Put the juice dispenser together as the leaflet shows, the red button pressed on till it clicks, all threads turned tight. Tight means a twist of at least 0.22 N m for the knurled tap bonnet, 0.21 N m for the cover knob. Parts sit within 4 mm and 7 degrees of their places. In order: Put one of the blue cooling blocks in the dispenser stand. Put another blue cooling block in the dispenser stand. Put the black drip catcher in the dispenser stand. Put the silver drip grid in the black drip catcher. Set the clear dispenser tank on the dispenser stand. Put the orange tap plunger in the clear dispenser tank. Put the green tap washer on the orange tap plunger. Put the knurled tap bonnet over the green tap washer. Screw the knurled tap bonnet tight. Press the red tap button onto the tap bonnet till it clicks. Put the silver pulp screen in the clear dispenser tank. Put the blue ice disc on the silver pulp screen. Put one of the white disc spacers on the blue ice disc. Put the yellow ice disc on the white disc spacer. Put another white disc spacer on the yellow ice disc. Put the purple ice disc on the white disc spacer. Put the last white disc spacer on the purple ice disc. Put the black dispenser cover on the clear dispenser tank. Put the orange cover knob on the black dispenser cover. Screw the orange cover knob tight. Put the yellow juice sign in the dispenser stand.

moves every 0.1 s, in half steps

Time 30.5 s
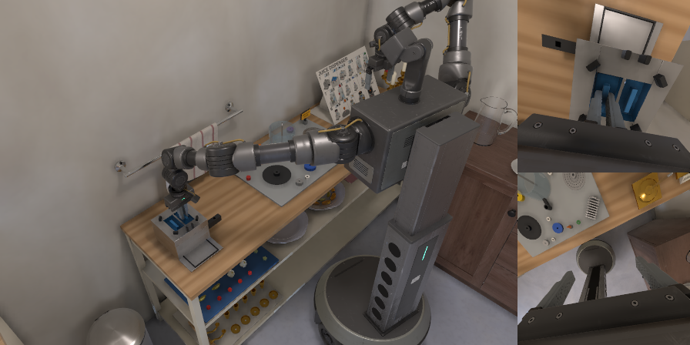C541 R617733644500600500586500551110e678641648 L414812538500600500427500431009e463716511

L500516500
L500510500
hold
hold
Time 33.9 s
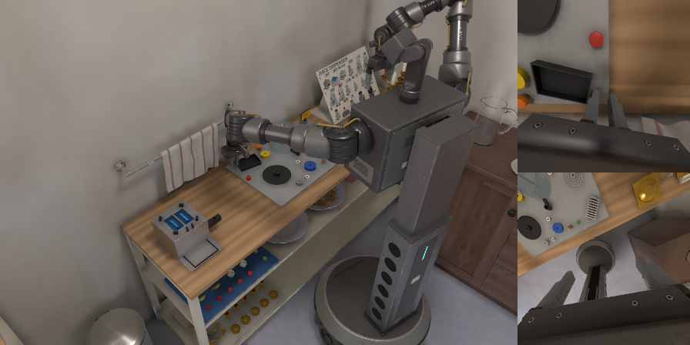C541 R617733644500600500586500551110e678641648 L460826633491598517412500452016e477727569

L519510537503502502500
L513506523502502501500
L505504511
hold
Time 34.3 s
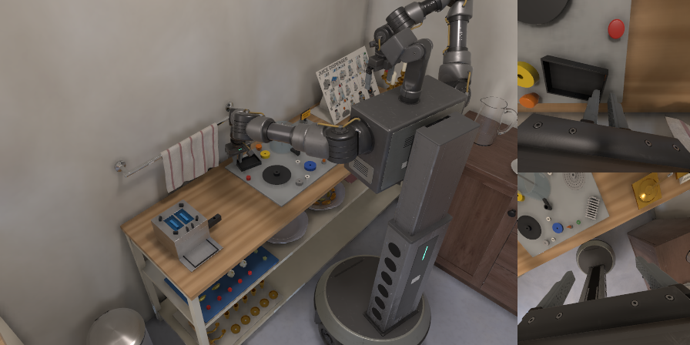C541 R617733644500600500586500551110e678641648 L463828639490598518412500453016e481730574

hold
hold
hold
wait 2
L501514498493500496500
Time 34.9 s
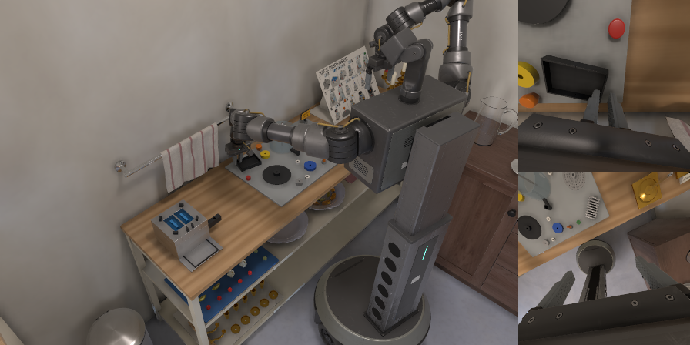C541 R617733644500600500586500551110e678641648 L463828639491598518412500453016e481730574

L503526499487500494500
L506528502
L503520502
hold
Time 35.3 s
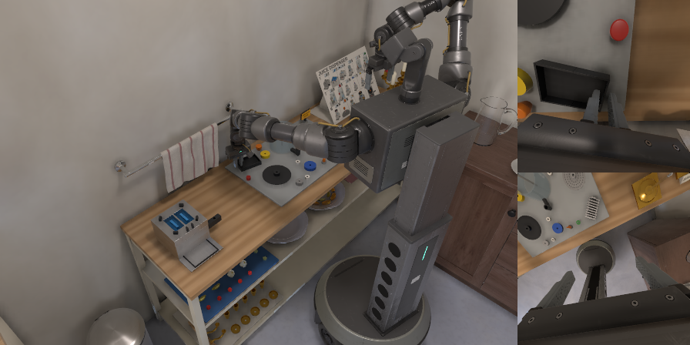C541 R618733645500600500586500551110e678641648 L464833639493599512412500453016e486734579

L498502499
hold
L502500501500500500494
L502500501
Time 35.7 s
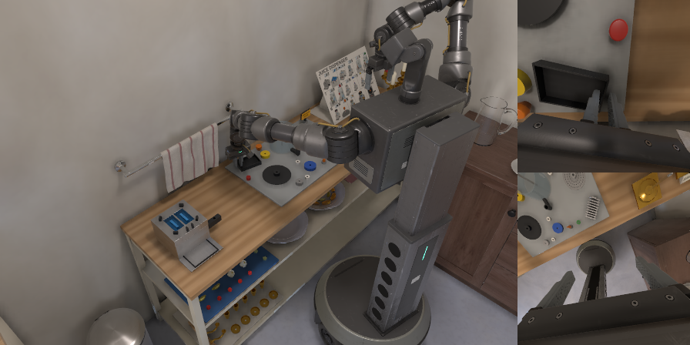C541 R617733644500600500586500551110e678641648 L464833639493599513412500453011e486734579

L500500500500500500494
L500500500500500500497
hold
L501500498500500500497
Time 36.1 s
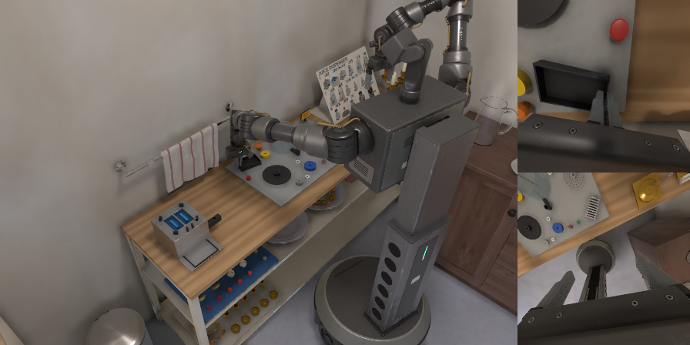C541 R617733644500600500586500551110e678641648 L464833639493599513412500453003e486734580

hold
hold
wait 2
L499476497500504500504
L499454487500512500500
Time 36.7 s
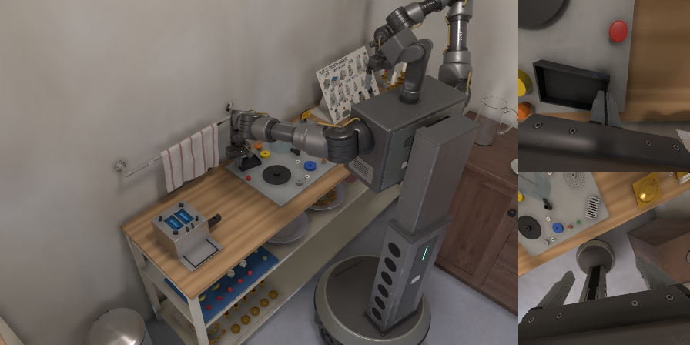C541 R617733644500600500586500551110e678641648 L464832639493599512411500454002e485733579

L496448466500530500500
L496460442498550499500
L495470429499560497500
L496478427499562497500e458458431
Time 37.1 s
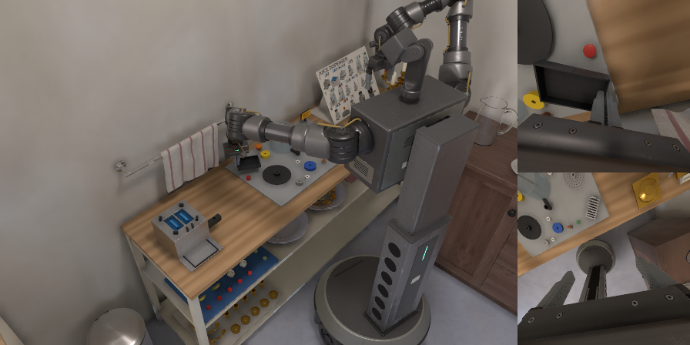C541 R617733644500600500586500551110e678641648 L463823628497599514401499484002e475724566

L497482428500562500500
L496482430500562500500
L496480427500562500500
L496482427498562499500
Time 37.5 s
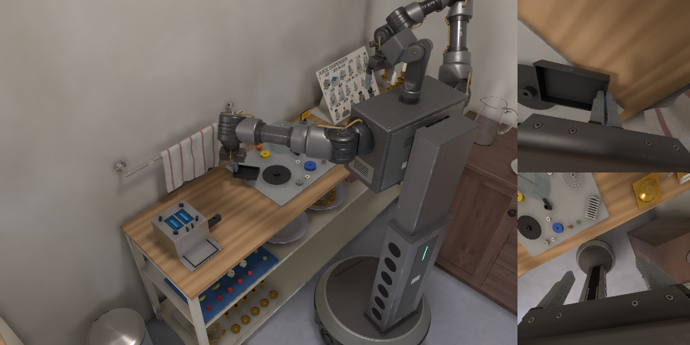C541 R617733644500600500586500551110e678641648 L462819613503599514405499530002e468717552

L494482426498562499500
L495482429498562499500e485484444
Re499500502 L496484430500560500500e487486443
L496486437500554500500e489492449
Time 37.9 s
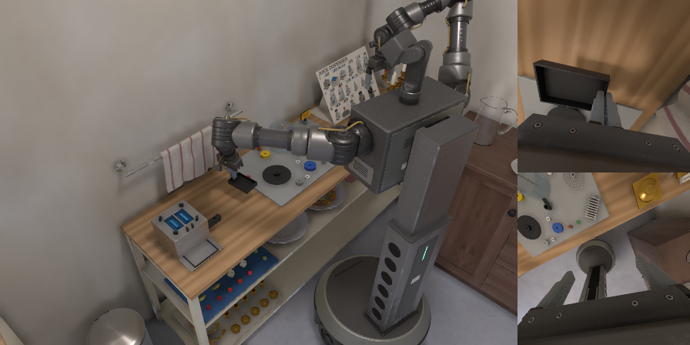C541 R617733644500600500586500551110e679641648 L461815598509599510427500569002e465713540

L496486449500546500500e495498458
L497490457498536499500e495500468
L497492469498526499500e496492481
L499494480500516500500
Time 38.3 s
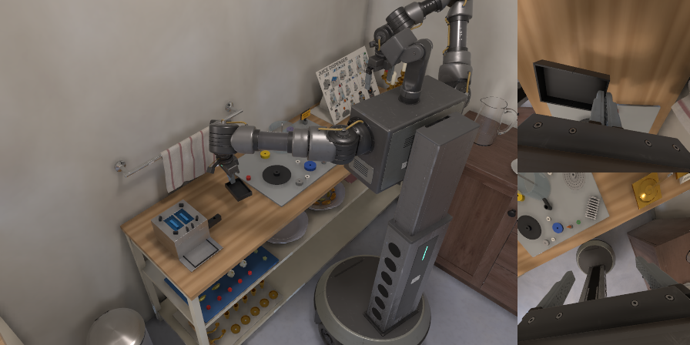C541 R617733644500600500586500551110e678641648 L460813589512599507449500586002e463711532

L501498491500508500500
hold
hold
hold
hold
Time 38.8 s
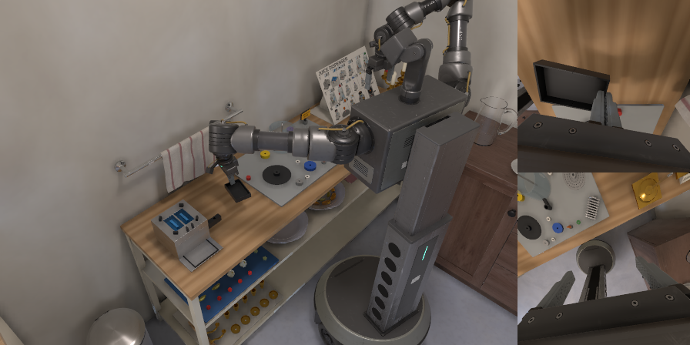C541 R617733644500600500586500551110e678641648 L460813588512599507452500588002e463711532

B500500505
B500500518
B500500531
R497500498 L498500496 B500500534
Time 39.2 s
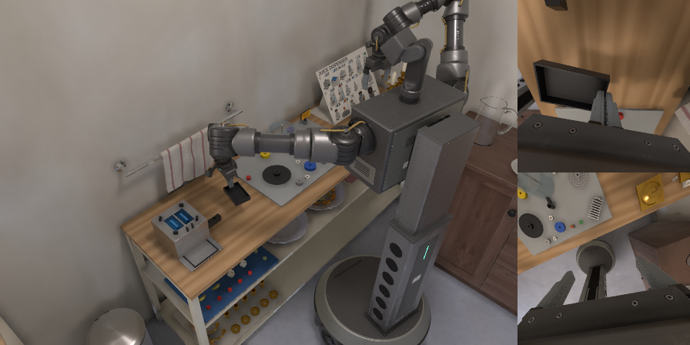C541 R613733644500600500583500555110e673641651 L458813580511599507448500585002e464711525

B500500523
hold
R505500503
hold
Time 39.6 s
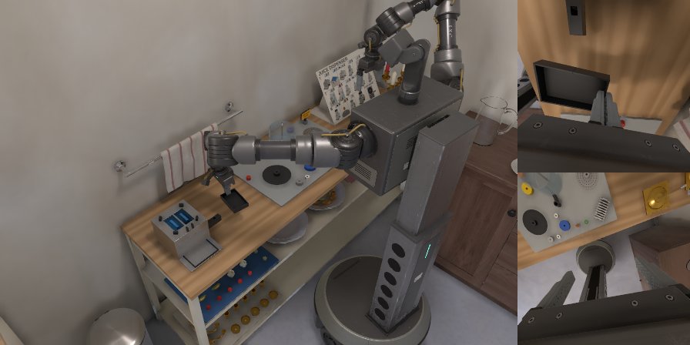C541 R608733643500600500581500559110e668641653 L456813573512599508444500583002e464711517

hold
hold
hold
hold
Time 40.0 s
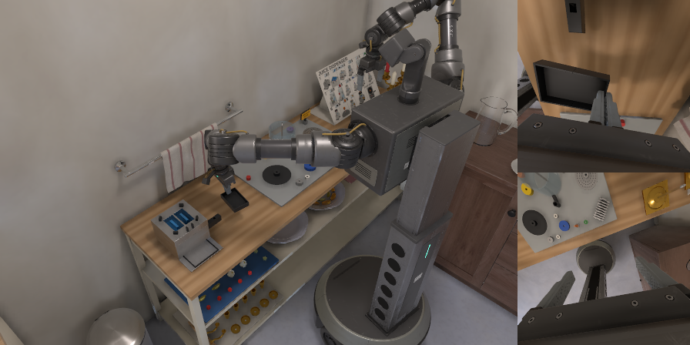C541 R608733643500600500581500558110e669641653 L456813573511599508444500583002e464711518

hold
L501496498500502500500
L496492481500514500500
L490486462500528500500e500502468
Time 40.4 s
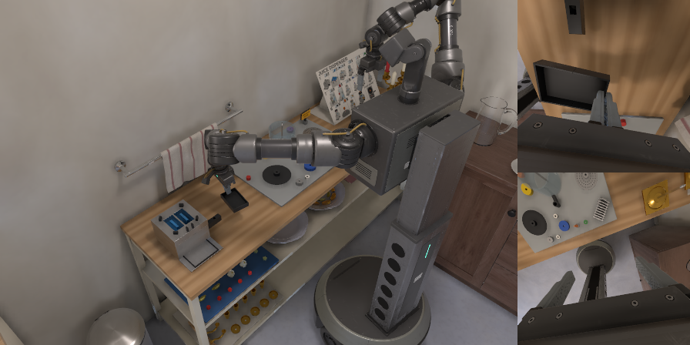C541 R608733644500600500581500558110e669641653 L456812572512599507448500585002e464711517

L482476440500544500500
L479470423500556500500
L479466416500562500500e505488443
L479466416498564499500e505490446
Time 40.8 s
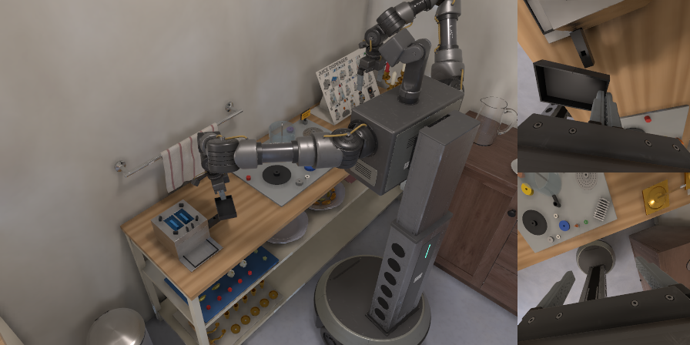C541 R608733643500600500581500559110e668641653 L452806557513599503483499599002e465709505

L478468415498564499500
L478468415498566499500
L476466417499564502500
L476468417499564502500
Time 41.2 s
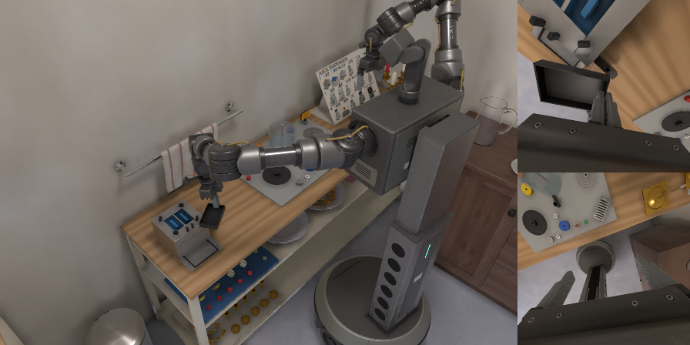C541 R608733643500600500581500559110e669641653 L448800542514599497524499597002e467706494

L479470421500562500500
L480474426498556499500
L482490437497548501500
L487508455499536502500
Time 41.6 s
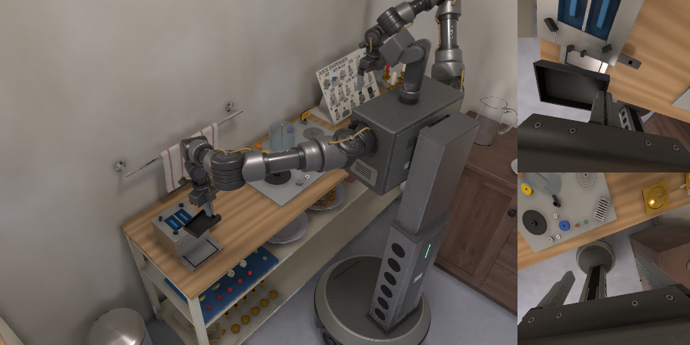C541 R608733643500600500581500559110e669641653 L443795524511599491565500576002e469706485

L492520476500520500500
L498522489500508500500
L498512499
L500504500
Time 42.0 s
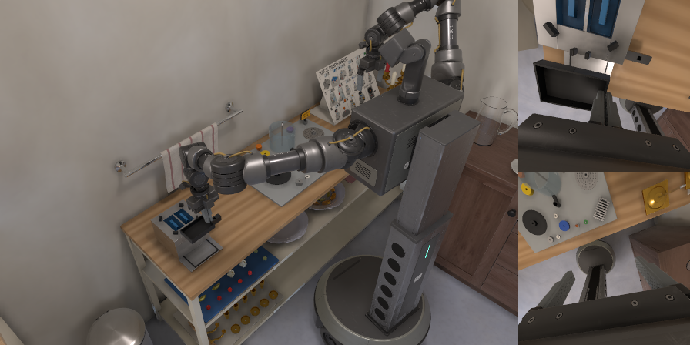C541 R608733643500600500581500559110e669641653 L442799520510599490572500569002e470708484

hold
hold
hold
hold
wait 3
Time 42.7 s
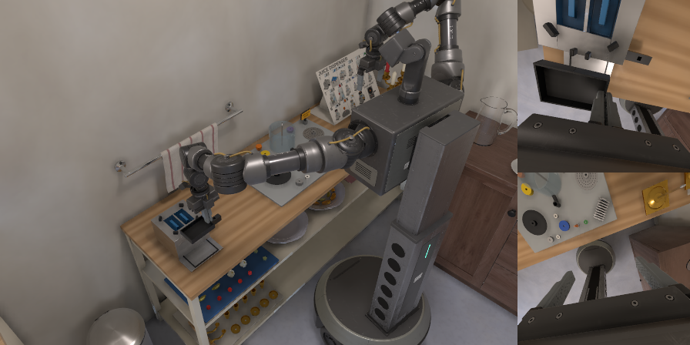C541 R608733643500600500581500559110e669641653 L442799520510599490572500569002e470708484

L500522500
L500548500500502500500
L498570499
L497584501e492536523
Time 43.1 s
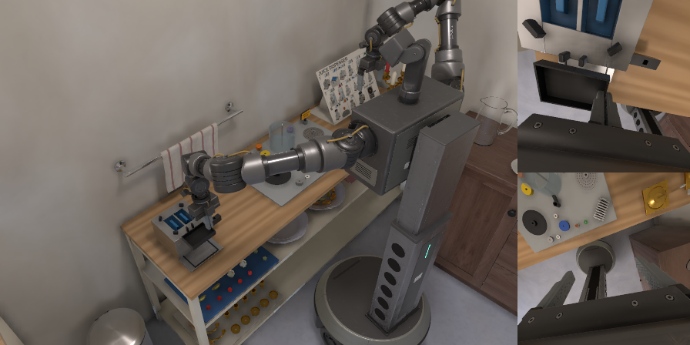C541 R608733643500600500581500559110e669641653 L441810520510599490573500569002e469710486

L497588501e492548523
L500586500
L495570504
L492554509
